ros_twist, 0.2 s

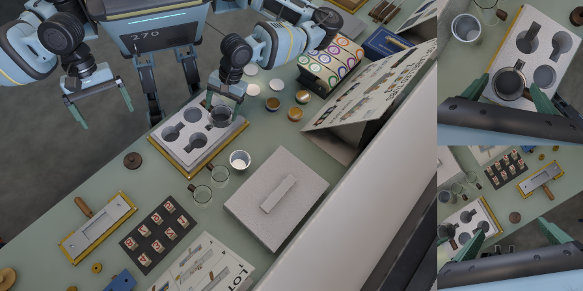R 446 -187 237, 41 7 -91, 18 -98 0, 110. L 428 127 101, 26 -26 -93, -69 -72 1, 85. Base. Camera 878 -17 818, -42 13 -90, 27 96 1

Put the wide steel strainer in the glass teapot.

right_twist: {linear: {x: 0.000, y: 0.000, z: 0.000}, angular: {x: 0.00, y: 0.00, z: 0.00}}
right_gripper: {position: 0.110}
left_twist: {linear: {x: 0.135, y: 0.017, z: 0.039}, angular: {x: -0.04, y: -0.02, z: 0.34}}
left_gripper: {position: 0.089}
cmd_vel: {linear: {x: 0.000, y: 0.000}, angular: {z: 0.00}}
